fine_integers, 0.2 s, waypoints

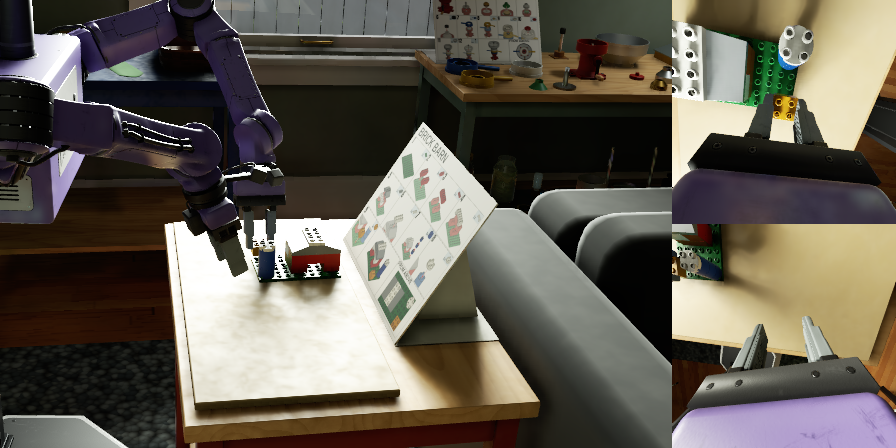R 426 -224 144, 31 14 -94, 41 -91 0, 50. L 478 22 59, 4 -30 -95, -99 -16 0, 30. Base. Camera 444 -1608 837, 10 91 -41, 99 -8 7
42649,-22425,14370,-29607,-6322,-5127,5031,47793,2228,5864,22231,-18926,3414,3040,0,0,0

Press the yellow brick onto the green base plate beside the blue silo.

42612,-22390,14393,-29603,-6323,-5131,5031,48043,2139,5086,22291,-18870,3511,1766,4,0,-3
